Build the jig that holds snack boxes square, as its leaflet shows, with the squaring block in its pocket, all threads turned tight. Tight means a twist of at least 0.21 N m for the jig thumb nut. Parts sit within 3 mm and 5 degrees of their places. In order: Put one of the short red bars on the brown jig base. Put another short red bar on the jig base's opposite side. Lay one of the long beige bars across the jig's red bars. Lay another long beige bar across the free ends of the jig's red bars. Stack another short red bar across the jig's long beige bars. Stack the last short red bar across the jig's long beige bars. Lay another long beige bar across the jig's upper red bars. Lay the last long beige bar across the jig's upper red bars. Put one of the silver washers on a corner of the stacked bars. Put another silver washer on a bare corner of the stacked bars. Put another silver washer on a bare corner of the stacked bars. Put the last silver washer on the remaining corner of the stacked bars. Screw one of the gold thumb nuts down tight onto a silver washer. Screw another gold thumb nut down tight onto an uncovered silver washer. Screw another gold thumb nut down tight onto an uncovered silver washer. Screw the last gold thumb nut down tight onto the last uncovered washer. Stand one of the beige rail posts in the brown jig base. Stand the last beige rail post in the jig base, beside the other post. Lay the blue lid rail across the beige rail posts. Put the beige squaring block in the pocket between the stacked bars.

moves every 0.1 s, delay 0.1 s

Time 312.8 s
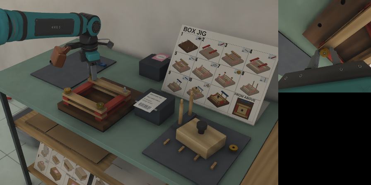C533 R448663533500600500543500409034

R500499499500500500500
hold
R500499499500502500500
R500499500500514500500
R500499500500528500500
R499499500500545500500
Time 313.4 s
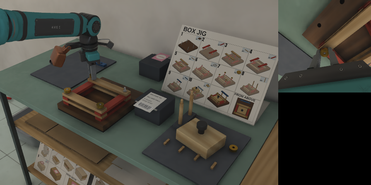C533 R448663533500600500534500406025

R500499500500558500500
R500499499500566500500
R500499499500568500500
R500499499500569500500
R500499499500569500500
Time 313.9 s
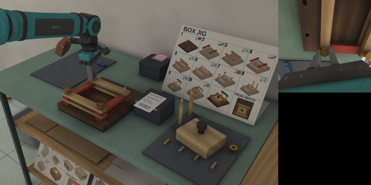C533 R448663533500600500448500415025

R500499500500568500500
R500499500500568500500
R500499500500568499500
R500499500500569499500
R500499499500569499500
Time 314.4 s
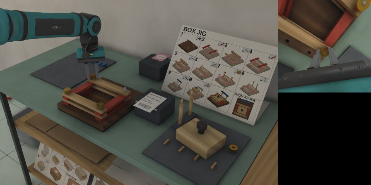C533 R448663533499600500400499502025

R500499499500569499500
R500499499500568499500
R500499499500568499500
R500499499500568499500
R500499499500569499500
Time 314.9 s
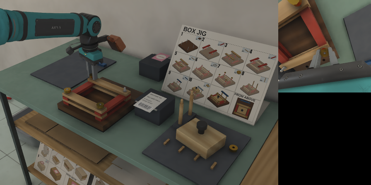C533 R448664533499600500452499588025

R500499500500569500500
R500499500499569500500
R500499500499568500500
R500499499500568500500
R500499499500568500500
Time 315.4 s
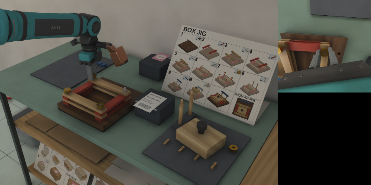C533 R448664533500600500542500591025

R500499499500569500500
R499499499500569500500
R499499500500567500500
R499499500500559501500
R500499500500547501500
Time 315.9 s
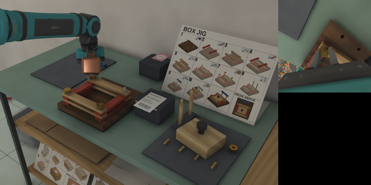C533 R448664533500600500600500500025

R500499499500530500500
hold
hold
hold
hold
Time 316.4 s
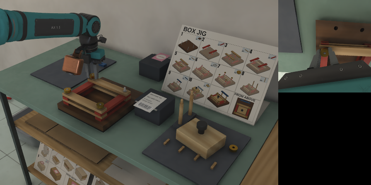C533 R448664533500600500594500466025

R499499500500500500510
R499499500500500500509
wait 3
R500498499
R500498499500498500500
R500498499500486500500
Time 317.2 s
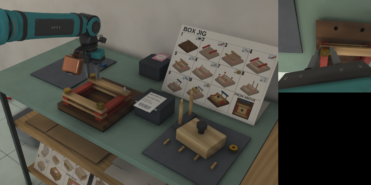C533 R448664533500600500594500466034

R499499499500472500500
R499499499500455500500
R499499499500442500500
R500499499500435500500
R500499499500432500500
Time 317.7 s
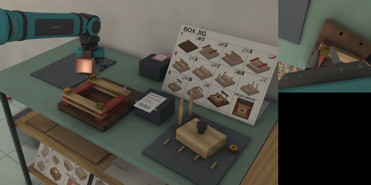C533 R448664533500600500597500522034

R499499499500431500500
R499499499500431500500
R499499500500431499500
R500499500501432499500
R499499499501432500500
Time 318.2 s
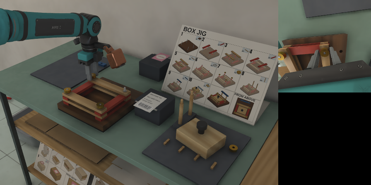C533 R448664533500600499530501596034

R499498499501432500500
R499498499500431500500
R500499499500431500500
R500499499500431500500
R500499499501432500500
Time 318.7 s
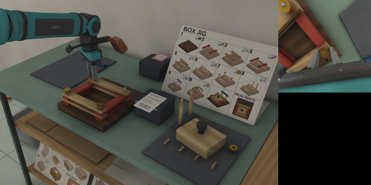C533 R448664533500600499432501574034

R499499499501432500500
R499499499501432500500
R500499500500431500500
R500499500500431500500
R500499499500432500500
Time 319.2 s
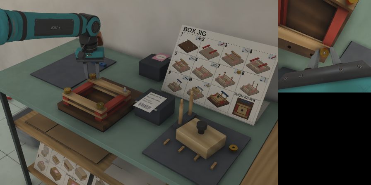C533 R448664533501600500402501479034

R499499499500432501500
R499498499500432501500
R500499500499431500500
R500499499500431500500
R500499499500433500500
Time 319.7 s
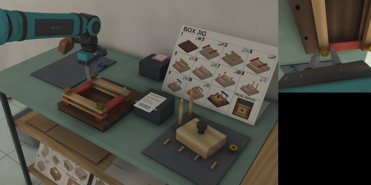C533 R448664533500600500469500405034

R499499499500441500500
R499499500499453500500
R499499500499471500500
R500499500499486500500
hold
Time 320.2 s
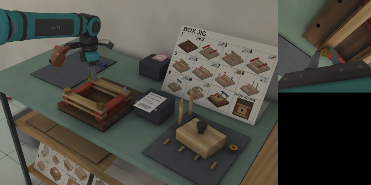C533 R448664533500600500541500409034

hold
hold
R499498499500500500466
hold
hold
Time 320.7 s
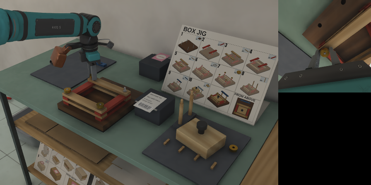C533 R448664533500600500543500410025

hold
R499498499500503500500
R499498499501514500500
R499498499501528500500
R499499499500545500500
R499499499500557500500
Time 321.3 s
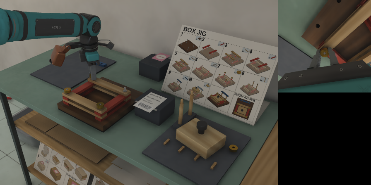C533 R448664533500600500523500403025

R499499499500564500500
R499499499500567500500
R499499500500567500500
R499499500500567500500
R499499500500567500500
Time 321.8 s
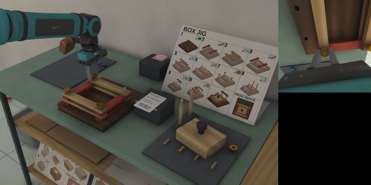C533 R448664533500600500433500426025

R499499500500567499500
R499499500500567499500
R499499500500567499500
R500499500501568499500
R500499500500568499500
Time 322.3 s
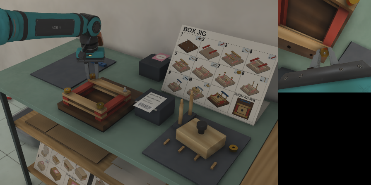C533 R448664532499600500402500519025

R500499500500567499500
R500499500500567499500
R500499500500567499500
R500499500500566499500
R500499500500558499500
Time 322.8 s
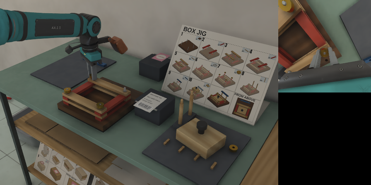C533 R448664533499600500465500594025

R500499500500547499500
R500499499500530500500
hold
hold
hold
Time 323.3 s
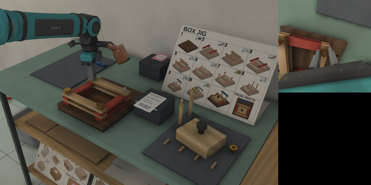C533 R448664533500600500518500598025

hold
R500499499500506500500
R500499499500513500500
R500499499500517500500
R500499499500518500500
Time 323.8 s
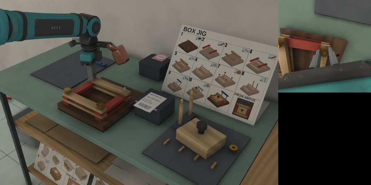C533 R448664533500600500527500596025

R500499499500519500500
R500499499500519500500
R500499499500519500500
R500499499500518500500
R500499499500513500500
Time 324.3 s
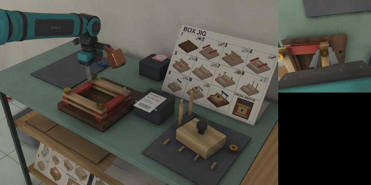C533 R448664533500600500551500586025

hold
hold
hold
R500498499500501500510
hold
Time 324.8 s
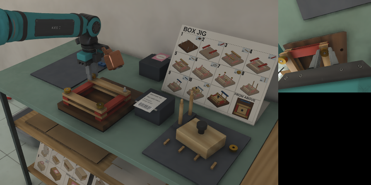C533 R448664533500600500558500582026

hold
R499499500
hold
hold
hold
R499493499
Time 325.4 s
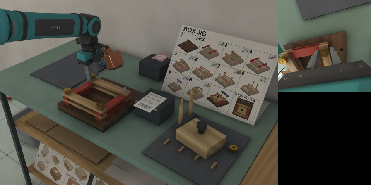C533 R448664533500600500559500581036

R500486498
R506474494500496500500
R515465488500490500500
R527464479500482500500
R537468472500475500500
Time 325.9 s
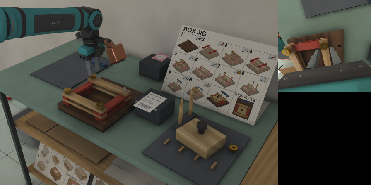C533 R453653529500600500550500587036

R544475466500471500500
R547480464500469499500
R548485463500468499500
R549488463500467499500
R549491462499467499500
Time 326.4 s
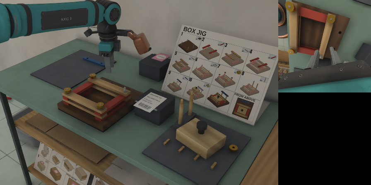C533 R473645515499600501505499600036

R549493462499467499500
R549494463500467499500
R549495463500467499503
R549496463500467499500
R548496462500467499500
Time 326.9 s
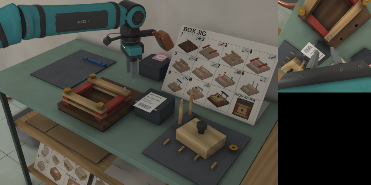C533 R495643499500600500456500590039

R548498462500467500500
R549498463500467500500
R549499463499467499500
R549499463499467499500
R548500462500468499500
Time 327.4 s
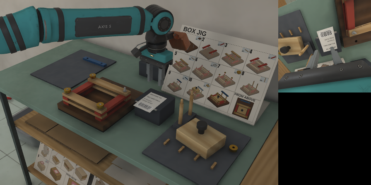C533 R515643485500600500421500562039

R548501463500468500500
R548502463500467500500
R548504463499467499500
R548505463499467499500
R548507463500467499500
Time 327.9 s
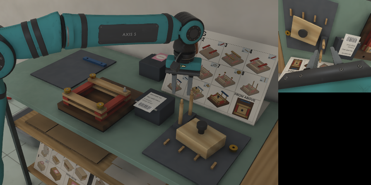C533 R539644467500600500401500512039

R548510463500468500500
R548512463500468500500
R548515464499468500500
R547519464499468499500
R545525465499469499500
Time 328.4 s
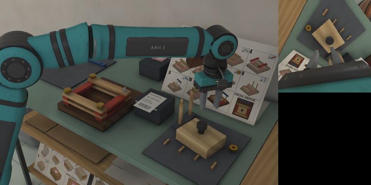C533 R560651452500600500407500463039

R542531467500471500500
R536538472500476500500
R529542478500481500500
R519540485500487499500
R511535491499492499500
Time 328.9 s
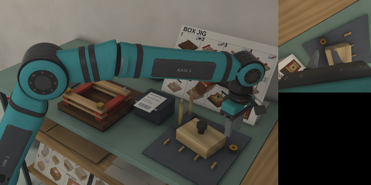C533 R576667440500600501425500433039

R504526495499496499500
R501517497
hold
R499502499
hold
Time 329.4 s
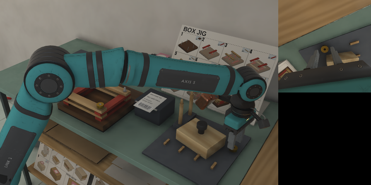C533 R577675439500600500428500431039

hold
hold
hold
hold
R498498500
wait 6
R499499500
R499501500
R499504500
